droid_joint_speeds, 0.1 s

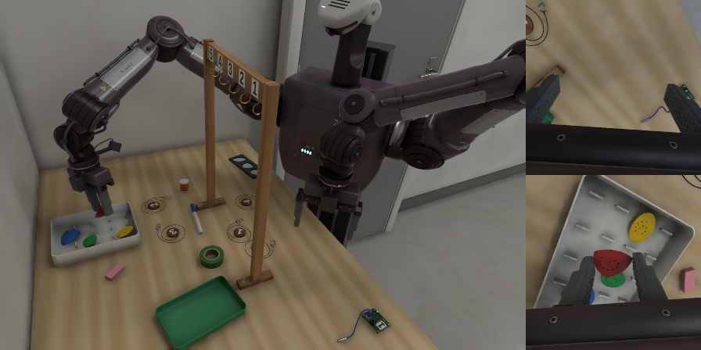R joints -35 128 10 87 -56 41 115, 477 -457 79, -2 17 -99, 2 99 17, 39. L joints 151 28 -119 138 -52 37 -148, 302 83 157, 0 0 -100, -22 97 0, 110. Torso joints 579. Base. Camera 905 229 676, -74 -38 -55, -50 86 7

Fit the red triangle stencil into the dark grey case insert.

[0.12, -0.02, -0.09, 0.11, 0.01, -0.09, -0.16, 0.67, 0.00, 0.00, 0.00, 0.01, 0.00, 0.00, 0.01, 0.00, 0.000, 0.000, 0.000, 0.00]
